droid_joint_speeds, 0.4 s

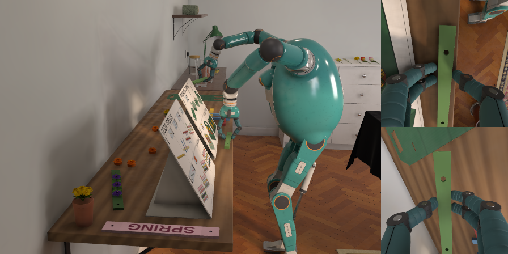R joints 86 92 -74 112 -103 69 65, 510 -390 168, 40 -13 -91, -86 30 -42, 16, tips 0 -17 145, 12 16 146, -12 16 145. L joints 100 87 -117 126 -98 53 -126, 348 327 17, 1 -1 -100, -100 6 -1, 24, tips 0 21 146, 12 -21 147, -12 -20 147. Torso joints 469. Base. Camera 365 2224 582, 8 -96 -27, -100 -9 1

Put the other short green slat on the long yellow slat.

[0.06, -0.31, -0.03, -0.06, 0.12, 0.22, -0.98, 0.99, 0.000, 0.000, 0.000, 0.000, 0.000, 0.000, 0.000, 0.000, 0.000, 0.00, 0.00, 0.00, 0.00, 0.00, 0.00, 0.00, 0.98, 0.000, -0.040, -0.014, 0.000, 0.032, -0.010, 0.000, 0.030, -0.010, 0.000, 0.000, 0.000, 0.000]
